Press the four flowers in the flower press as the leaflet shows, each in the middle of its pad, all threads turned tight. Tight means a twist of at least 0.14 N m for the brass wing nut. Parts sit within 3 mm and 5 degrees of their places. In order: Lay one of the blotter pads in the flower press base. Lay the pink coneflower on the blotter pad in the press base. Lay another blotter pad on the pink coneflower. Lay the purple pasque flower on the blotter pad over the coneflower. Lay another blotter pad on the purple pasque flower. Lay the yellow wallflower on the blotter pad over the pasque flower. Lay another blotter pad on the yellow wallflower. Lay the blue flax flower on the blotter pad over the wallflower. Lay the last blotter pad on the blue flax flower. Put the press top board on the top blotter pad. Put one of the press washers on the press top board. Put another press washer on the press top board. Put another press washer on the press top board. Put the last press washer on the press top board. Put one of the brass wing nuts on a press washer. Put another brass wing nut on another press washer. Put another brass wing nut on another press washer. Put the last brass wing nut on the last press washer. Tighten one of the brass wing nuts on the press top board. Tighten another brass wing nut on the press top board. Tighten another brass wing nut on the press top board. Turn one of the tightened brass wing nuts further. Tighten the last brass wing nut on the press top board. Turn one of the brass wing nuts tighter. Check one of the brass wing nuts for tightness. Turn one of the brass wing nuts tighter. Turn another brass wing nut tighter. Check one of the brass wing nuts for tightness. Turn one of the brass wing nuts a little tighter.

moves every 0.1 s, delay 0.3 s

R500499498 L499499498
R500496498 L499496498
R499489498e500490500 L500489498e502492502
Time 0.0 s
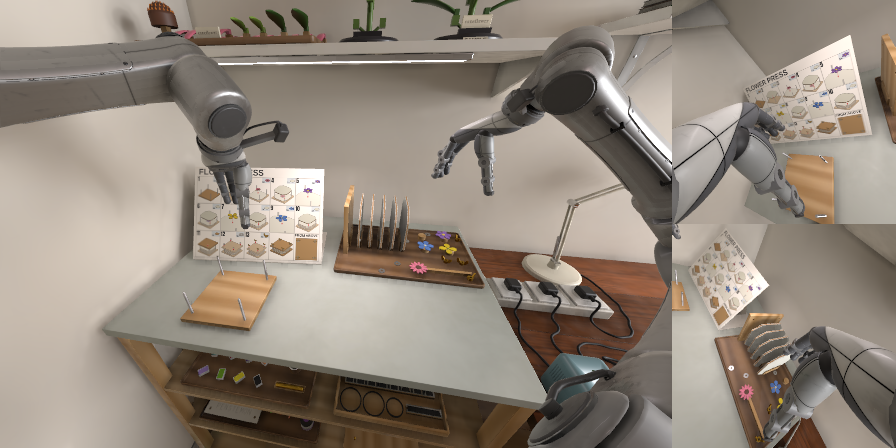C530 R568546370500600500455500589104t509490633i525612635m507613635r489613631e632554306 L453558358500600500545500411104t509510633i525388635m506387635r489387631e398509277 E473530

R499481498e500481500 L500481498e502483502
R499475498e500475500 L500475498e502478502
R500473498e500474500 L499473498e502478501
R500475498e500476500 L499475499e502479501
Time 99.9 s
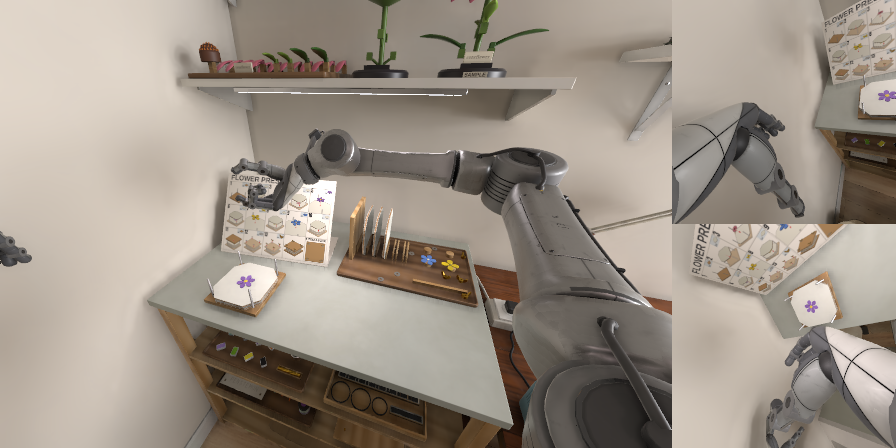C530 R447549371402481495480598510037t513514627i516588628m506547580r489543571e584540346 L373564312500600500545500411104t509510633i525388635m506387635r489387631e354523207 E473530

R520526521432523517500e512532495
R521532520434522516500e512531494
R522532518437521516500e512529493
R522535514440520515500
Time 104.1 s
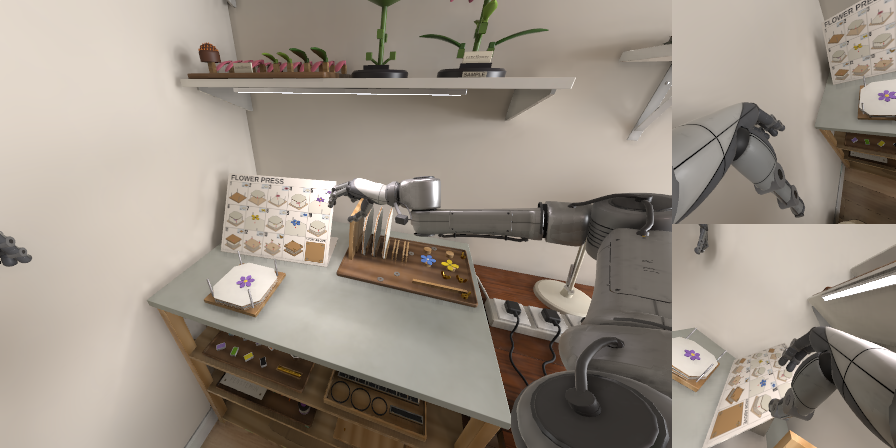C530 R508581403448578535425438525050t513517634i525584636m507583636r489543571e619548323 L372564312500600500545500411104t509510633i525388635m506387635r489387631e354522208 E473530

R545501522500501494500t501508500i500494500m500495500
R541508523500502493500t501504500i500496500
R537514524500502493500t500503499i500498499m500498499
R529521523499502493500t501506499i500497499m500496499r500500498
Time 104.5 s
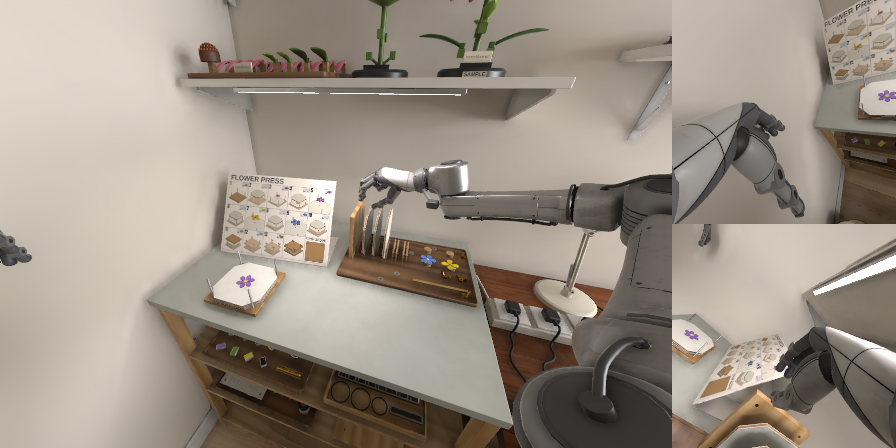C530 R528577412453580537421443523026t515528635i525571636m507570636r489543571e622540319 L372564312500600500545500411104t509510633i525388635m506387635r489387631e354522208 E473530

R522525521499503493500t500501500i500499500m500499500r500500501
R512525516499503494500r500500501
R506520511500502495500m500502500r500500501
R501514506500501497500m500501500
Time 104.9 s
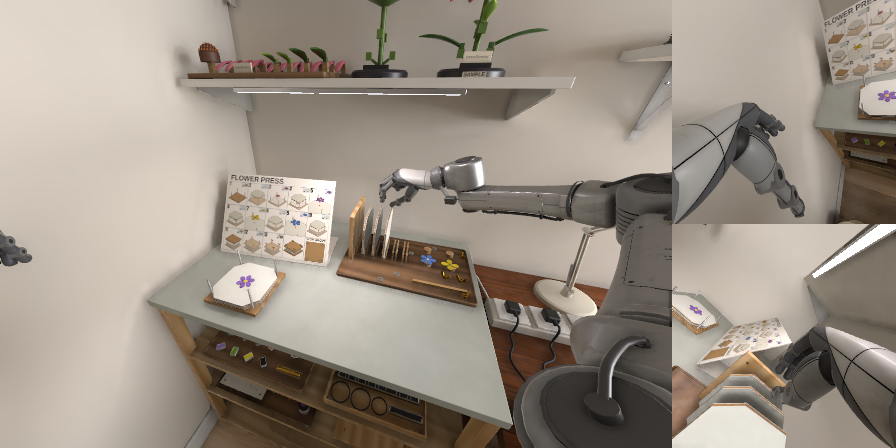C530 R544583422462585537417451525017t516534634i525567635m507567635r489543571e620541321 L372564312500600500545500411104t509510633i525388635m506387635r489387631e354522208 E473530

R500508502
hold
R500499499
hold
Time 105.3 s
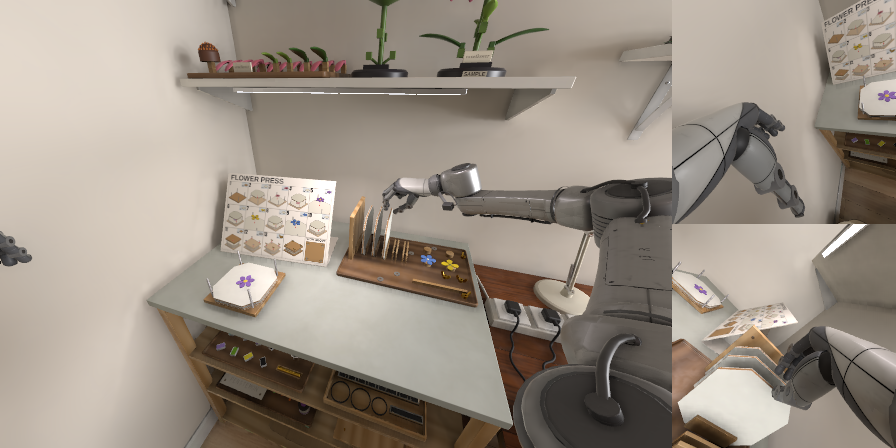C530 R548593428469587537414457528017t516534635i525567636m507567635r489543571e617545325 L372564312500600500545500411104t509510633i525388635m506387635r489387631e354522208 E473530

hold
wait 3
R498498498
hold
hold
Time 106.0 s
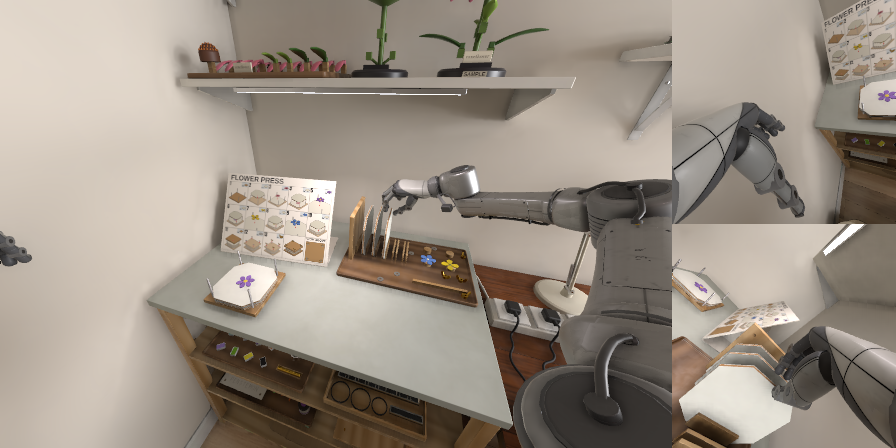C530 R548594428469587537414457528017t516534635i525567636m507567635r489543571e617545325 L372564312500600500545500411104t509510633i525388635m506387635r489387631e354522208 E473530

hold
R500500498500500499500
R499503498
R499507498
R499510499500501499500
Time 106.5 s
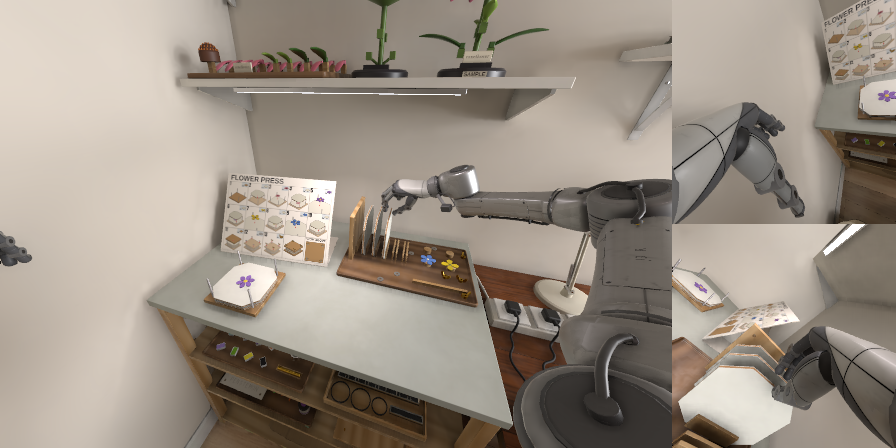C530 R548594428469587537414457528017t516534635i525567636m507567635r489543571e617545325 L372564312500600500545500411104t509510633i525388635m506387635r489387631e354522208 E473530

R500511499
R500511499
R500508498
R499504498
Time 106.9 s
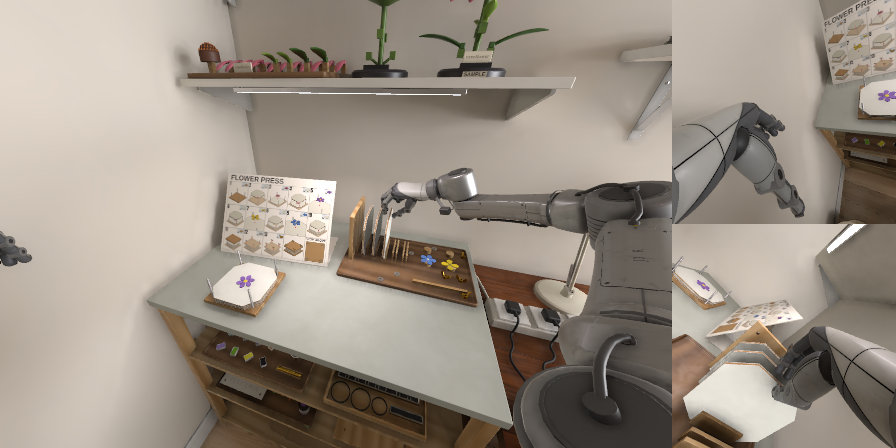C530 R548597428470588537414459529017t516534635i525567636m507567635r489543571e616546326 L372564312500600500545500411104t509510633i525388635m506387635r489387631e354522208 E473530

R499502498
hold
R500499499
hold
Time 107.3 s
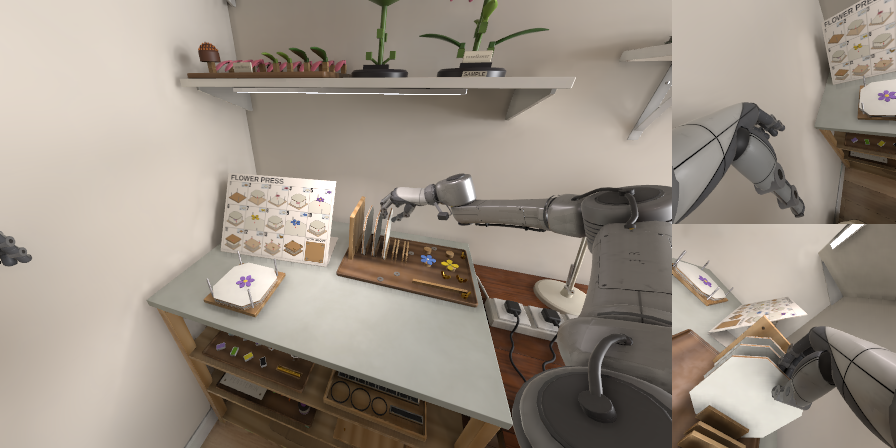C530 R548600428471588537414459529017t516534635i525567636m507567635r489543571e616548326 L372564312500600500545500411104t509510633i525388635m506387635r489387631e354522208 E473530

Rt500503500i500498500m500498500
Rt501506500i500495500m500495500
Ri500495500m500495500
Rt501505500i500494500m500495500
Rt501505500i500494500m500495500
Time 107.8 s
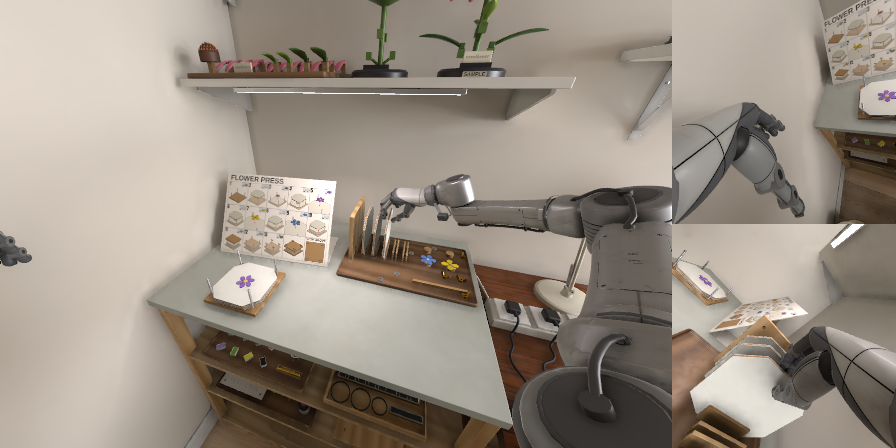C530 R548601428471588537414459529015t516535635i525566636m507566635r489543571e616548326 L372564312500600500545500411104t509510633i525388635m506387635r489387631e354522208 E473530

Rt500500499i500494500m500499500
Rt500504499i500498499m500498499
Rt501510497i499497498m500496498r500500498
Rt502516495i499496497m499494497r500500497
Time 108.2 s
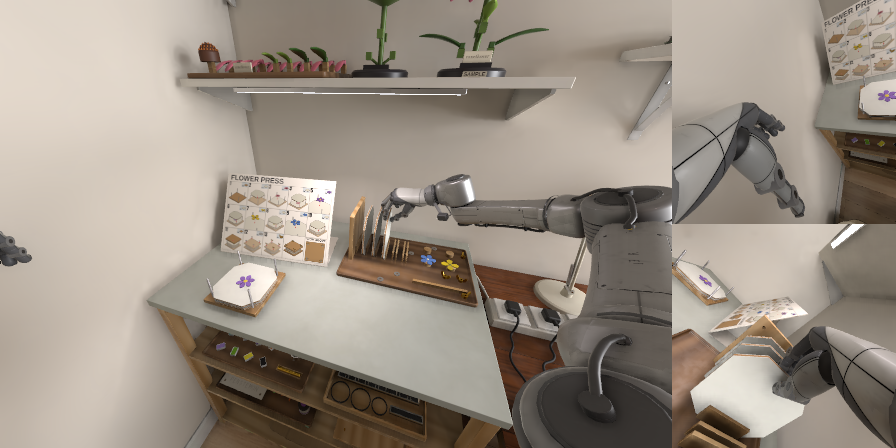C530 R548601428471588537414459529005t517539635i526559636m507561636r489543571e616548326 L372564312500600500545500411104t509510633i525388635m506387635r489387631e354522208 E473530

Rt502516494i498494497m499493496r500500497
Rt501515495i498493498r500500497
Rt501514495m500492496r500500497
Rt501514496r500500497
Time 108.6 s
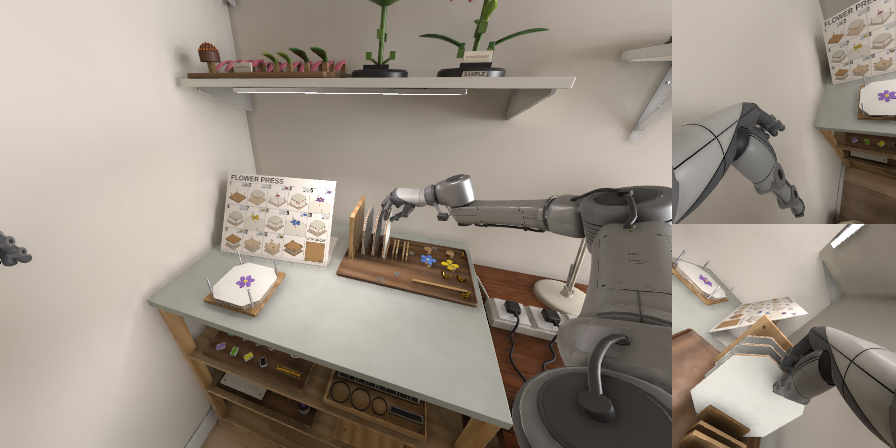C530 R548601428471588537414459529003t517541634i526559635m507561636r489543569e616548326 L372564312500600500545500411104t509510633i525388635m506387635r489387631e354522208 E473530

R500496499t501514495i499493497r500500497
R499494499500500500500t501515495m499492497r500501497
R499490498499500498500t501515495r500501497
R498487498498500495500t501514495r500501497
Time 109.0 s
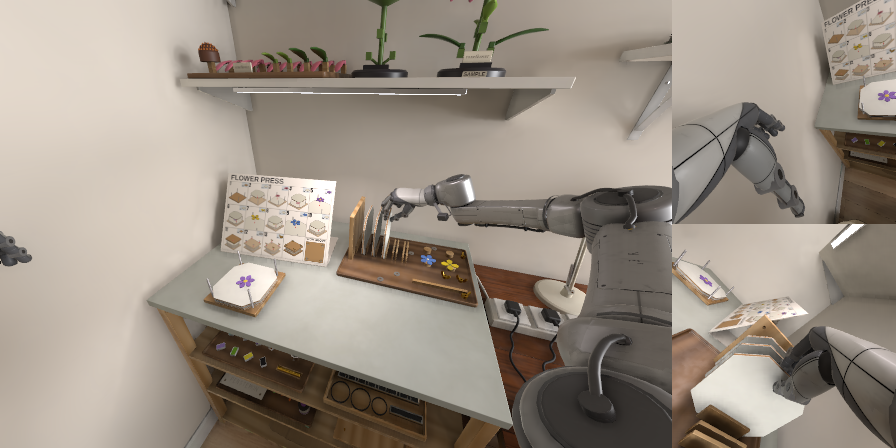C530 R548601428471588537414459529003t517541634i525559636m507561635r489543566e616548326 L372564312500600500545500411104t509510633i525388635m506387635r489387631e354522208 E473530

R497482499497500492500t501514495r500501498
R496479499496500489500t501515495
R499477499496500487500t501515495r500502499
R502477498496500487500t501515495
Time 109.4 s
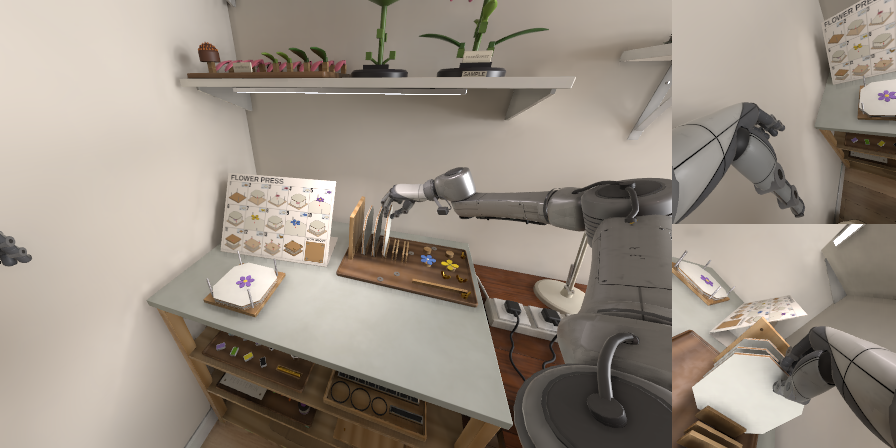C530 R547597428475590535412464530002t517541634i526559635m507561635r489545562e615545326 L372564312500600500545500411104t509510633i525388635m506387635r489387631e354522208 E473530

R506477497497500490500t501515495m500494497
R509479496498500494500t501515495
R509484496t501515495
R506489496499500499500t501515495m499495498
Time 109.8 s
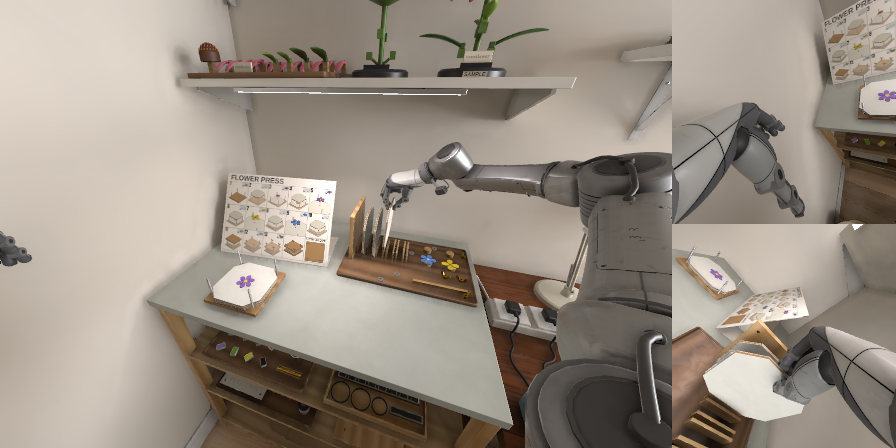C530 R548589428492595530407482532002t517541634i526558635m507559635r489547560e611537329 L372564312500600500545500411104t509510633i525388635m506387635r489387631e354522208 E473530

Rt501515495
Rt501515495
R500499499t501515495
Rt501515495
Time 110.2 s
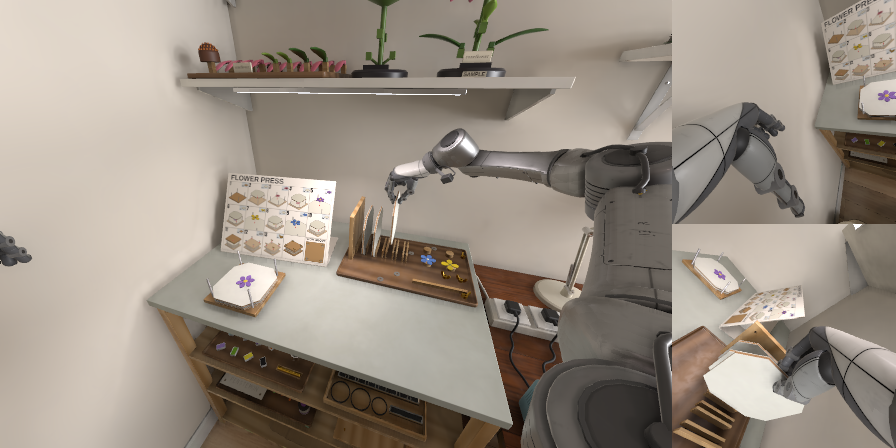C530 R551583427495596529406486532002t517541635i526558635m507559635r489547560e611533328 L372564312500600500545500411104t509510633i525388635m506387635r489387631e354522208 E473530

Rt501515495
Rt501515495
R500498497t501515495
R499496493502498499500t501515495
R498492487504497498500t501515494
R495486476506494496500t501515494
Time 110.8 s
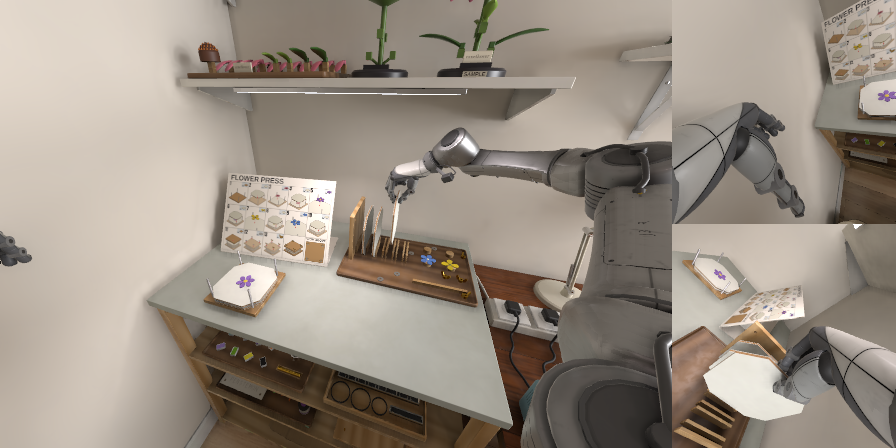C530 R552583427495596529406486532002t517541635i526558635m507559635r489547560e611533328 L372564312500600500545500411104t509510633i525388635m506387635r489387631e354522208 E473530

R492481466509491494500t500515494
R489477459511490491500t500515495
R486476454512489490500t500515495m500496498
R482477452512488489500t500515495
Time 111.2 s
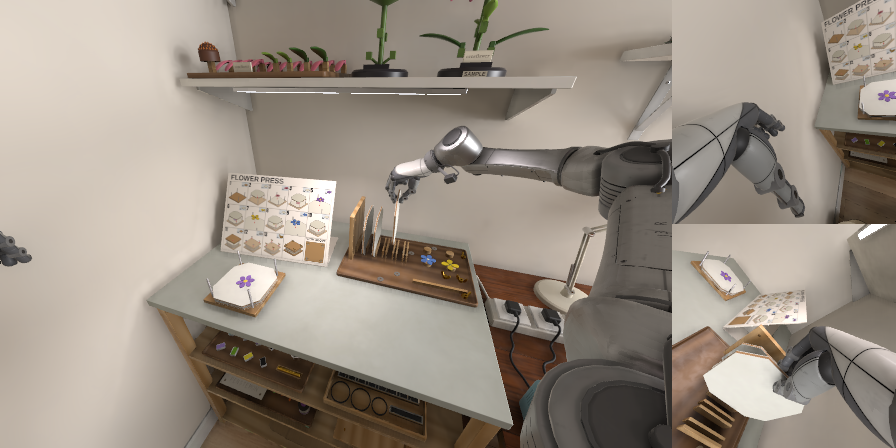C530 R551580422497594533404487527002t517541634i526558635m507559635r489547560e614531323 L372564312500600500545500411104t509510633i525388635m506387635r489387631e354522207 E473530

R478479452511488489500t500515495
R474481452510488488500t500515495
R470483453510488487500t500515495
R466486454509489486500t500515495
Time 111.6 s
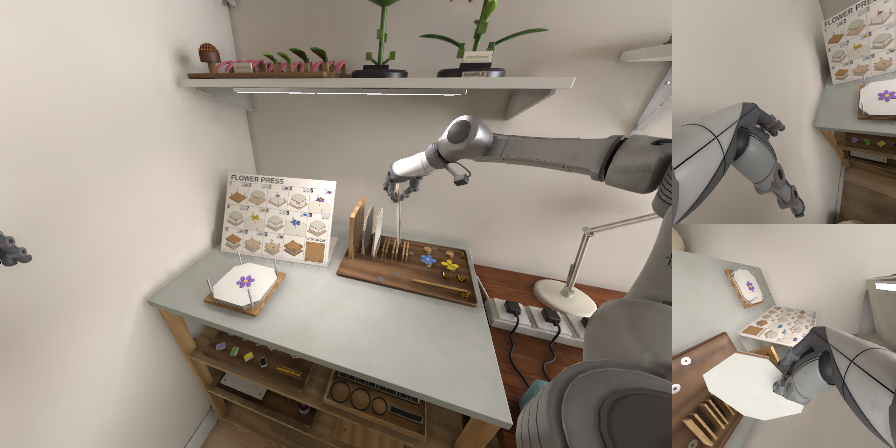C530 R545571405503587550401498510002t517541634i526558635m507559635r489547560e622526313 L372564312500600500545500411104t509510633i525388635m506387635r489387631e354522208 E473530

R463488455508489485500t500515495e488487510
R460491458507489485500t500515494e480483517
R458493460507489485500t500515494
R456497462506489485500t500515494
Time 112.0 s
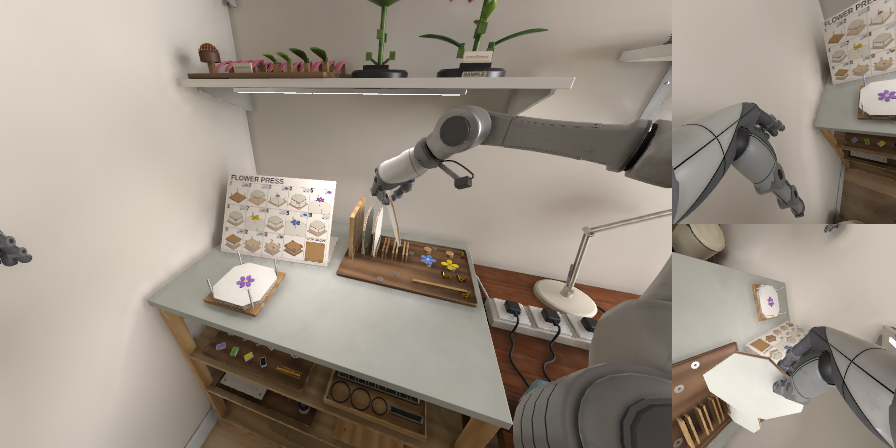C530 R534564386509577564401516495002t517541634i526558635m507559635r489547560e623523310 L372564312500600500545500411104t509510633i525388635m506387635r489387631e354522208 E473530

R453499464506488485500t500515495
R451502467505488485500t500515495e447474532
R450504469504488485500t500515495e439473530
R448507472504489485500t500515494e431474528
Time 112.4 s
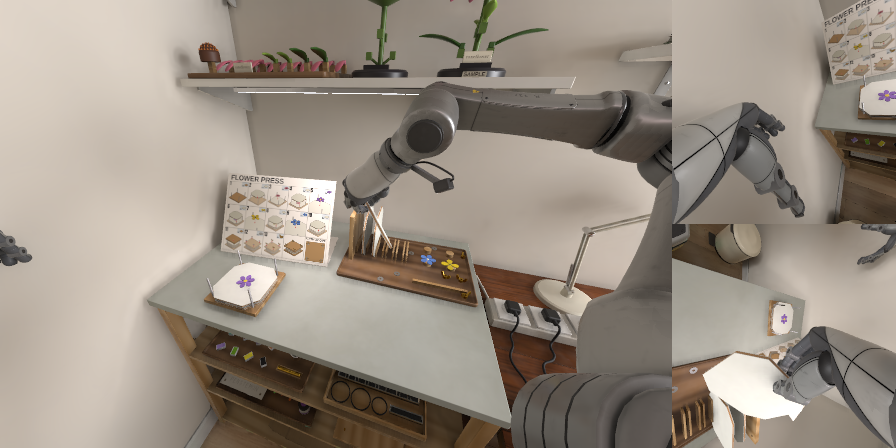C530 R516561370514566574409539483002t517541634i526558635m507559635r489547560e613516318 L372564312500600500545500411104t509510633i525388635m506387635r489387631e354522208 E473530

R448510475504489485500t500515494
R447512479503489486500t500515494
R447515483503488486500t500515495
R447518487503489487500t500515495e425495511
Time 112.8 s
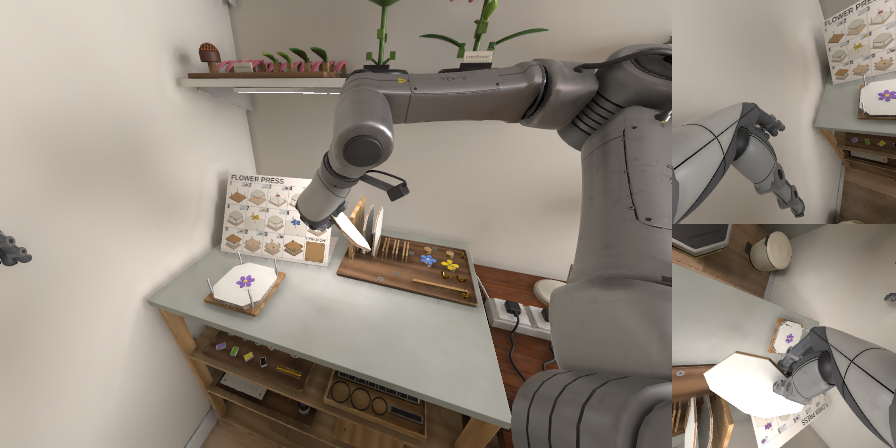C530 R495563358515558580424559472002t517541634i526558635m507559635r489547560e588505330 L372564312500600500545500411104t509510633i525388635m506387635r489387631e354522208 E473530

R448520491502489488500t500515495e427501507
R449522495502489488500t500515494e432508505
R451525500502489489500t500515494e435514503
R452527506502490490500t500515494
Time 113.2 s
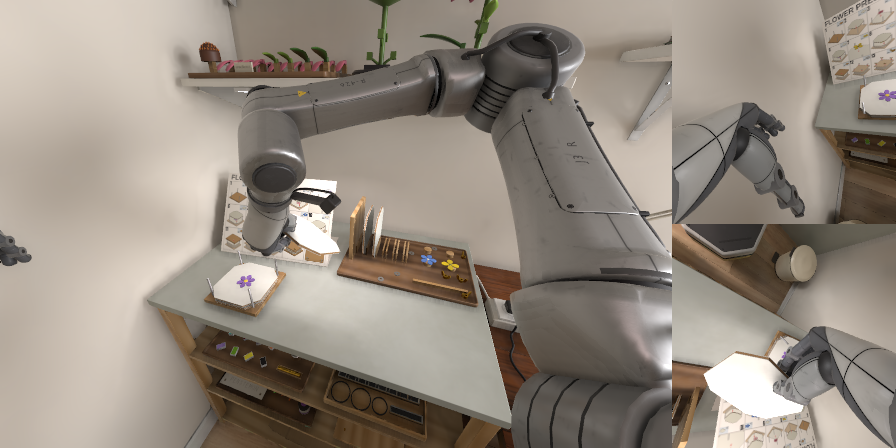C530 R473569351513551585444575464002t517541634i526558635m507559635r489547560e556500337 L373564312500600500545500411104t509510633i525388635m506387635r489387631e354522208 E473530

R454529511501491491500t499515495
R458531515501491491500t499515495
R462532520501491492500t499515495
R468530522501492494500t499516495
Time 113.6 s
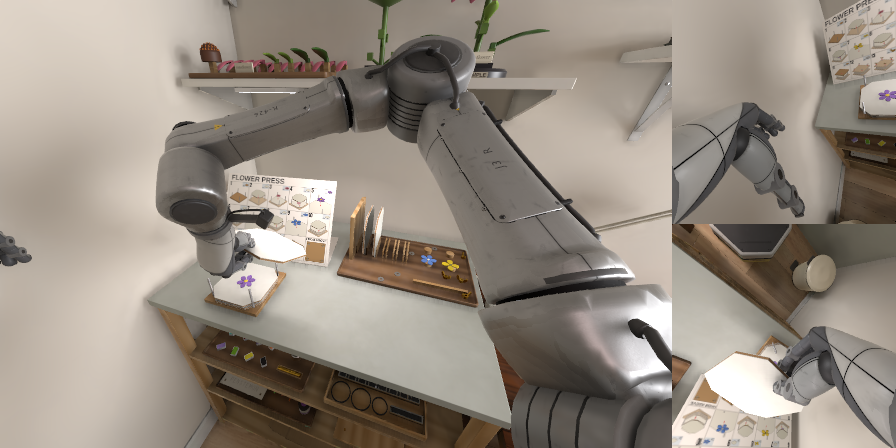C530 R451579351509546588463584460001t517541634i526558635m507559635r489547560e529504338 L373564312500600500545500411104t509510633i525388635m506387635r489387631e355522208 E473530

R475527523501493495500t499516495
R483521521501495497500t499516494
R489517518501496498500t499516494
R494511512501497499500t499516494
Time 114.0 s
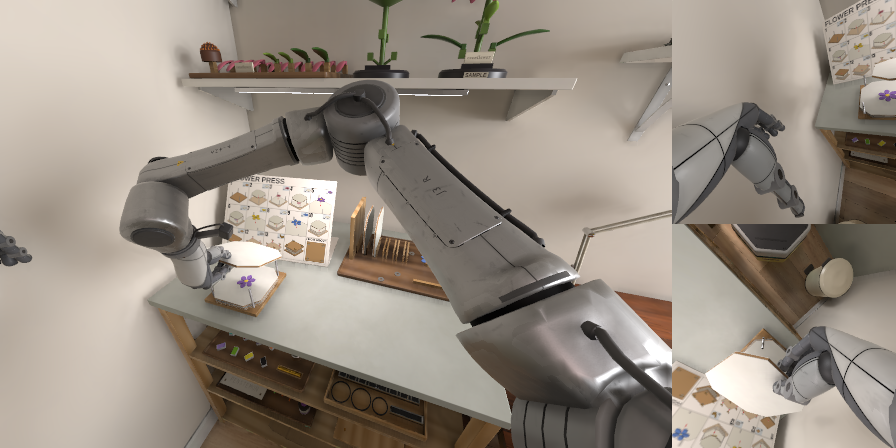C530 R434593358505545589479588457001t517541634i526558635m507559635r489547560e511517338 L373564312500600500545500411104t509510633i525388635m506387635r489387631e355522208 E473530

R497506508501498499500t499515494
Rt499515494m500496499
Rt499516494
Rt499516494
